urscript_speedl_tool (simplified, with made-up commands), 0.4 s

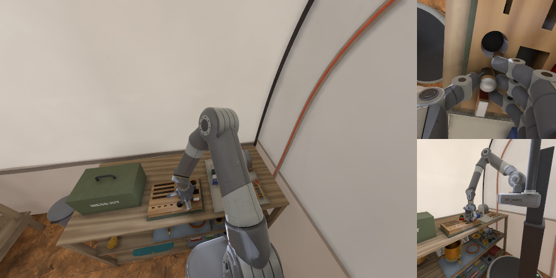R -134 874 425, 1 100 3, -33 -2 94, 21, tips 0 -21 175, 30 16 176, 0 23 179, -30 17 177. Base. Camera 959, 0 64 76, 100 0 0

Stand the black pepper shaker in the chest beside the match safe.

speedl(in_tool([0.000, 0.000, 0.011, -0.01, 0.01, 0.00]), a=5)
rq_move(245)
set_thumb([0.000, 0.000, 0.000])
set_index([0.000, 0.000, 0.000])
set_middle([0.000, 0.000, 0.000])
set_ring([0.000, 0.000, 0.000])
set_base([0.000, 0.000, 0.000])
